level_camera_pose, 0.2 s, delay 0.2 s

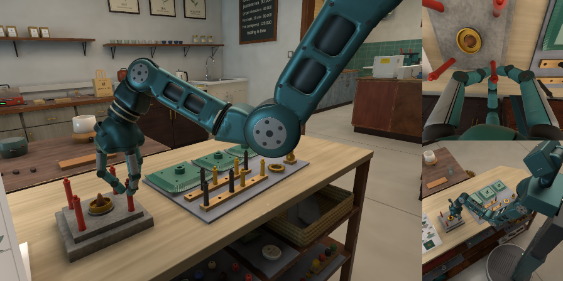R -196 259 500, 0 100 0, 98 0 21, 12, tips 0 -13 152, 15 9 153, -12 7 153. Base. Camera 360, -1 30 95, 100 4 0
R451565375500600500598500521012t500500500i500500500m500500500 B500500500

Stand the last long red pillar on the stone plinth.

R451565375500600500598500521038t500484500i512507500m487508500
